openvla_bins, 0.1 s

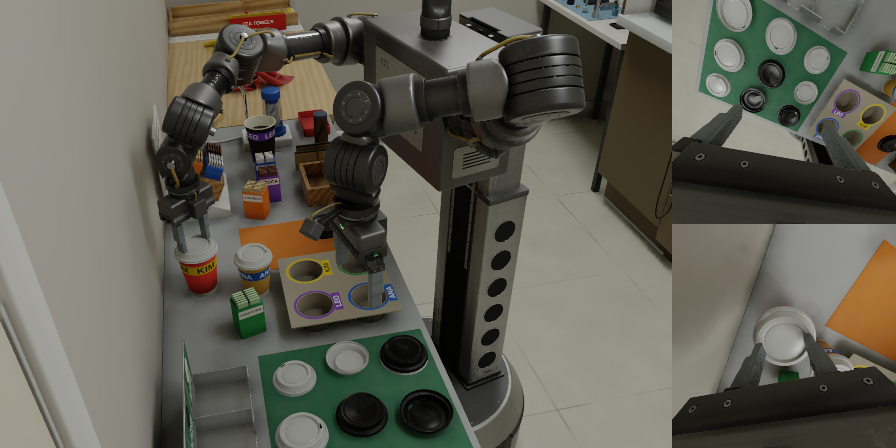R -304 34 1405, 3 82 57, 63 -46 63, 54. L 35 86 1055, 3 82 57, -41 -51 76, 110. Base. Camera 955, -3 -82 -57

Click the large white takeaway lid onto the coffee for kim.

128 130 130 128 128 128 125 128 128 128 128 128 128 255 128 128 128
